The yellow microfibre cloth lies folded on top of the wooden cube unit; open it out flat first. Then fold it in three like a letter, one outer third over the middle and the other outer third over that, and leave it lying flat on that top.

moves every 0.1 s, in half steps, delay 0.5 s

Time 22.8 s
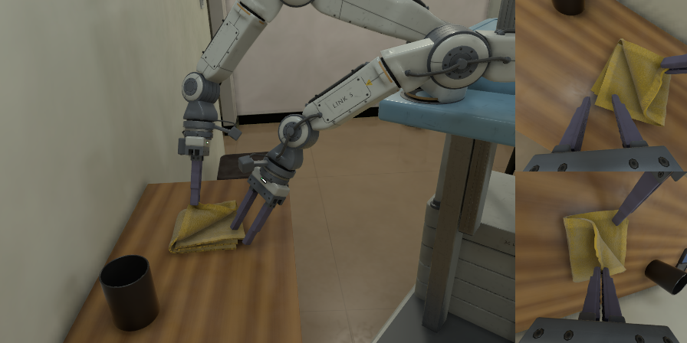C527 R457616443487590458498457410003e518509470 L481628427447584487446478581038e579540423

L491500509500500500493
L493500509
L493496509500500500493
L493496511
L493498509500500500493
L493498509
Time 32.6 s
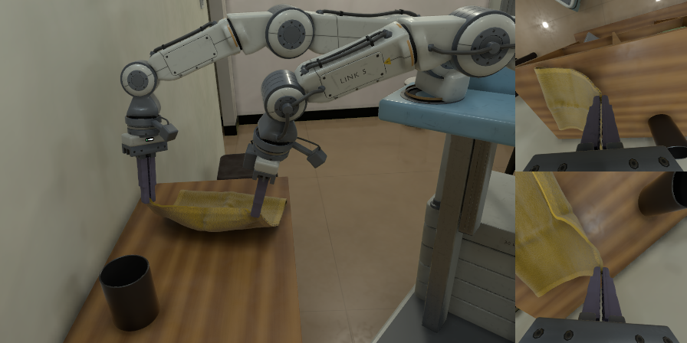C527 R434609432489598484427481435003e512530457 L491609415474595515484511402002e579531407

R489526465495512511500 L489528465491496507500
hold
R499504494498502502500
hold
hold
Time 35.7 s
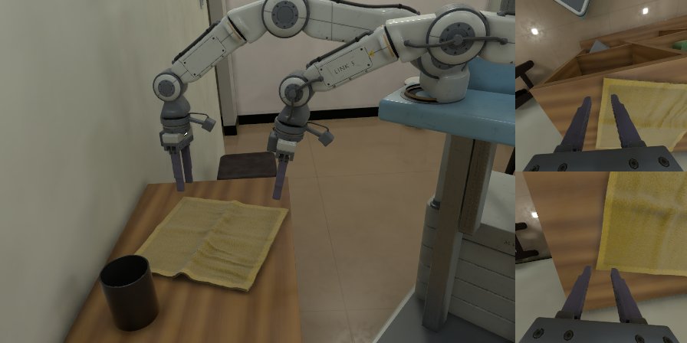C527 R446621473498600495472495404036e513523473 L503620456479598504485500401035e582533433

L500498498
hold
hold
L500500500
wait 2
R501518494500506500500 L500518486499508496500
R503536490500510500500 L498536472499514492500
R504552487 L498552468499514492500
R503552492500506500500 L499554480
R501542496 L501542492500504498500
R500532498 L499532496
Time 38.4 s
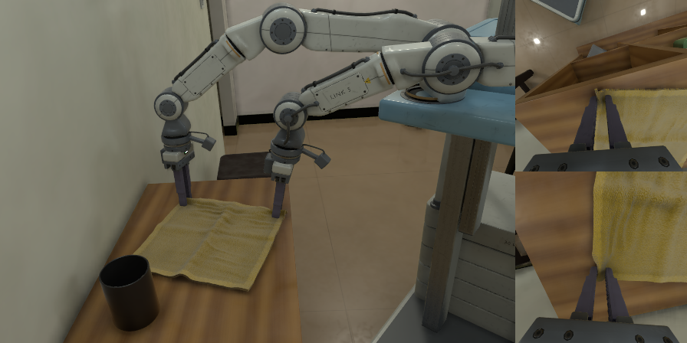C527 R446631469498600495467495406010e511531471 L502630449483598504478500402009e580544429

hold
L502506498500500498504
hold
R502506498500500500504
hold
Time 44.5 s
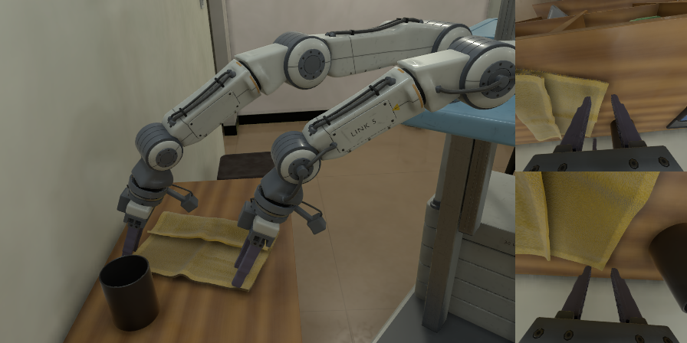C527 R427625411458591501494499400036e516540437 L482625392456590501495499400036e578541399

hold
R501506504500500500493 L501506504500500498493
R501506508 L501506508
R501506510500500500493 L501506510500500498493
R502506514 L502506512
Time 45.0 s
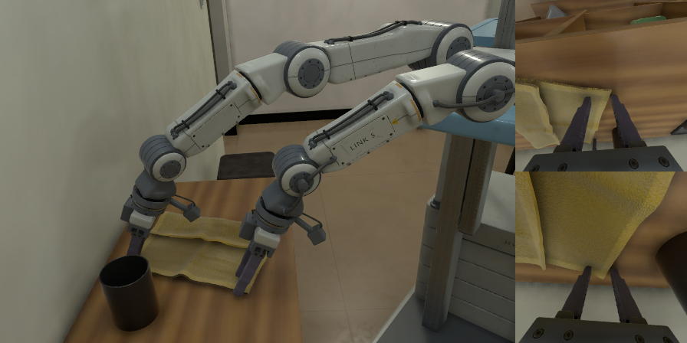C527 R427630411458591501494498400036e516544437 L482630392456590501495499400036e578546399

R502506514500500498493 L504506512500500500493
R502506514 L504506512
R502506512500500498495 L503506510500500500494
R502506512 L503506510
R501506508500500500497 L503506508500500498497
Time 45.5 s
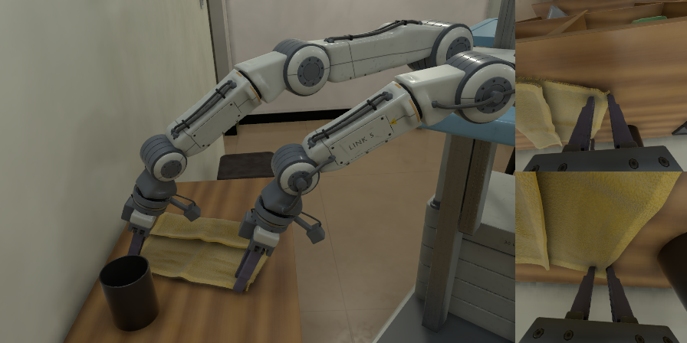C527 R427630412457590501494499400022e516543438 L482630393456590501495499400023e578546399

hold
R503506504500500500497 L503506504500500498497
L502506502
hold
R502506502502500498500
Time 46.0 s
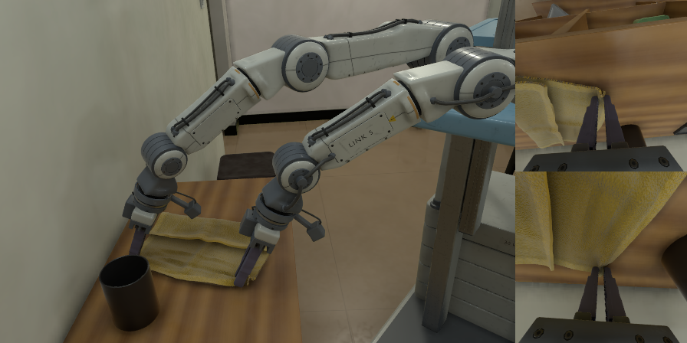C527 R427630414458591501494498400006e516542439 L482630395456590501495499400006e578545400

hold
R502506502502500498504 L502506502500500498504
hold
hold
hold
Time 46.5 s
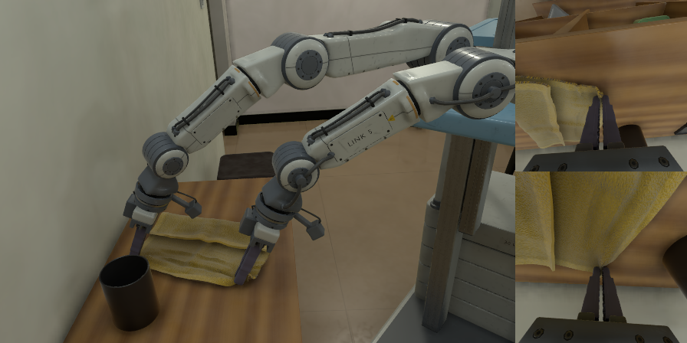C527 R427630414457590501494498400004e515541439 L482630396456590501495499400004e578545401

R503488506500502498500 L505488505500504500500
R506470513500504498500 L506468511500506498500
R512446529500514498500 L510444529500516498500
R516428544502522498500 L514430546499524496500
R525432565501534496500 L523434567501536496500
R531446582503542495500 L529448581503544495500
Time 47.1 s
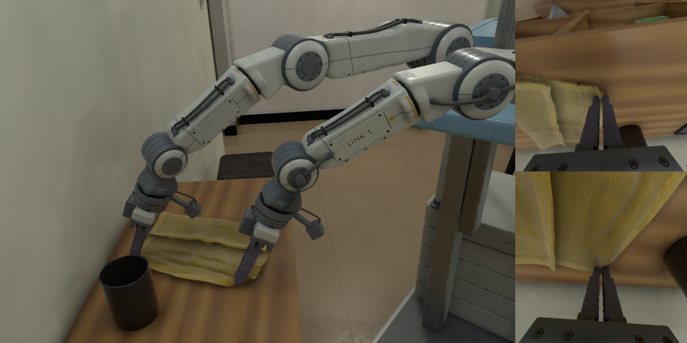C527 R427630414458591501494498400005e515541439 L482630396456590501495498400004e578545401

R535470594504550497500 L533470592504552497500
R536492600504552499500 L534490598504554499500
R535518594504550499500 L531516597504552501500
R532536584504546501500 L530536585504546501500
R523550562504534501500 L521550564504534501500
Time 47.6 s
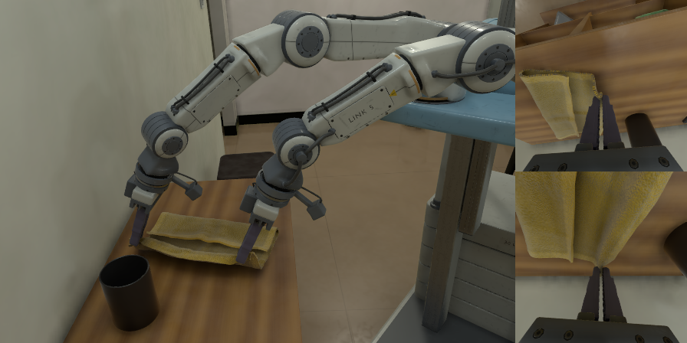C527 R429620421459591506483499401005e516529441 L484620402458591506483498401004e578534403

R515550538502522502500 L513550539502522502500
R507536519 L507536519
R503518508
L502506502500502500500
hold
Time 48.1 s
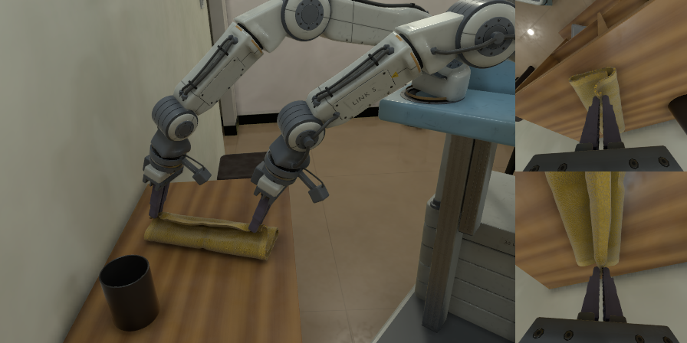C527 R436619440465591521451501413005e517521446 L490619421464591522450501413004e579528407

hold
L500500500
R501498504500500500540 L500498502500500500540
R503494508 L503494508
R504482516 L504482516
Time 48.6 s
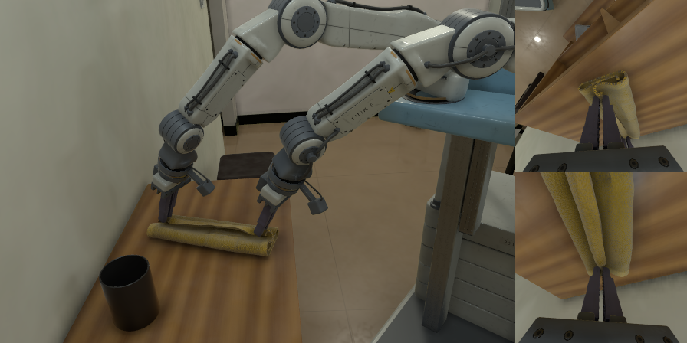C527 R438625445466591525443501418004e516524447 L492625426465590526442501418004e579532409

R507468521 L507466523
R512446529 L512446527
R519422534500500498500 L518424528
R529402538495496493500 L531408522499496496500
R542392543488490486500 L546402512499492492500
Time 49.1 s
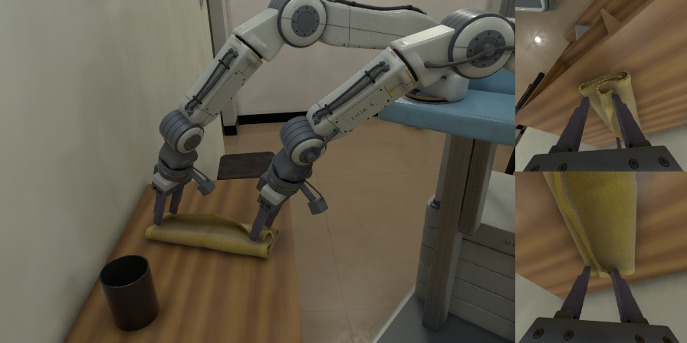C527 R438625445466591525443501418044e516523447 L492625427465590526442501419044e579532409

R550396542481484480500 L558408498498486486500
R553412535479482479500 L563424485496484484500
R543436522481484482500 L552448483496488486500
L533472487497492492500
hold
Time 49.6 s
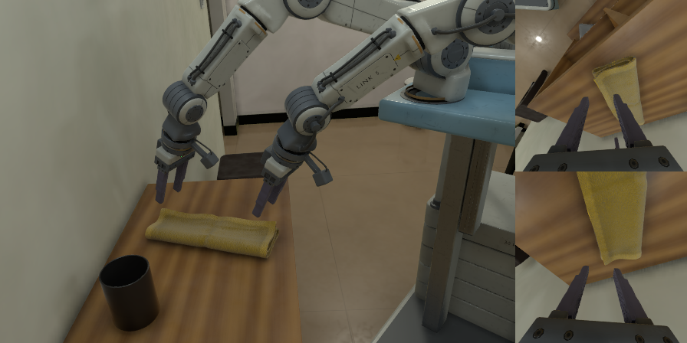C527 R442611452468592523444501417044e519512451 L496612432466590526443502418044e581521412

R502498502498500498500
hold
hold
hold
hold
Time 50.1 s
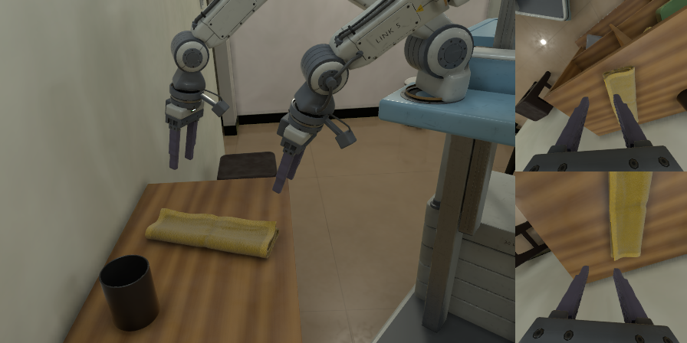C527 R450597457476597510452497412044e527497460 L506599430471593521450504414044e589505412

hold
hold
R500500502
hold
hold
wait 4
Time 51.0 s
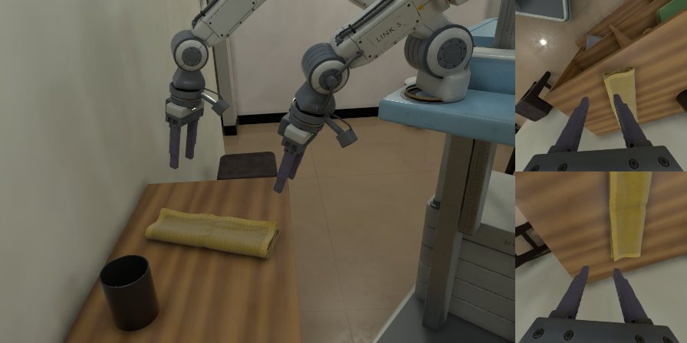C527 R450597458477597509452497412044e527497461 L506599430471593521450504413044e589505412

hold
hold
hold
hold
hold
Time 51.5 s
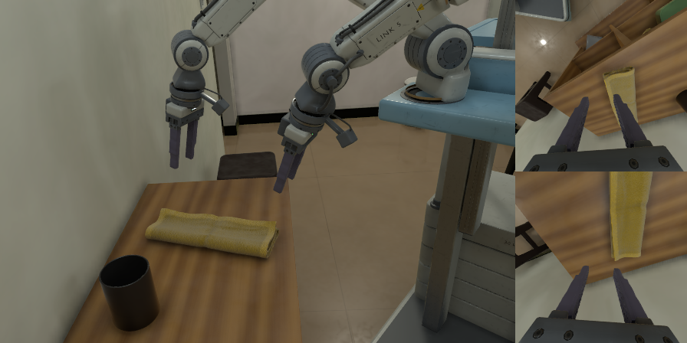C527 R450597458477597509452497412044e527497461 L506599430471593521450504413044e589505412

hold
hold
hold
hold
hold
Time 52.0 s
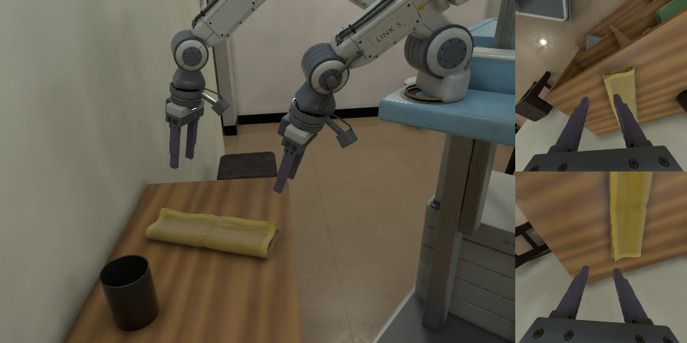C527 R450597458477597509452497412044e527497461 L506599430471593521450504413044e589505412

done
